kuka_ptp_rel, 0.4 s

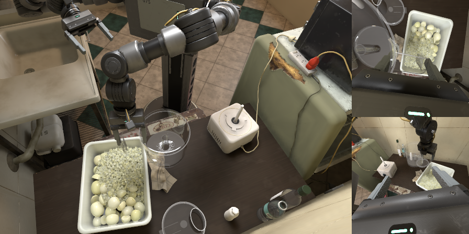R joints 77 55 -37 142 -58 6 -71, 419 -120 513, 31 87 -39, 95 -29 11, 110. L joints 118 2 -125 79 -68 14 15, 642 122 339, 29 18 -94, 50 -87 -2, 80. Torso joints 782. Camera 916 389 1056, -50 -19 -84, -40 92 3

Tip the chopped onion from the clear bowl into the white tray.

END
